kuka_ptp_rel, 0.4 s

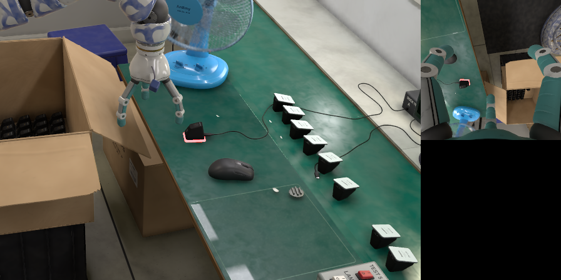R joints 99 14 -35 15 127 39 18, 463 -777 255, 0 0 -100, -6 100 0, 128, tips 0 -72 147, 63 36 147, -63 36 147. Torso joints 705. Camera -746 -1380 1088, 78 29 -56, 39 -92 7

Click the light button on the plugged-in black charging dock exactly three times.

PTP_REL {A1 -8.41, A2 0.47, A3 4.01, A4 1.17, A5 4.29, A6 -0.11, A7 -19.27}
GRIP(101.7)
SET_thumb({thumb_x 0.0, thumb_y 7.3, thumb_z -0.3})
SET_index({index_x -12.5, index_y -7.1, index_z -0.2})
SET_middle({middle_x 12.6, middle_y -7.1, middle_z -0.2})
SET_torso({t1 -0.9})
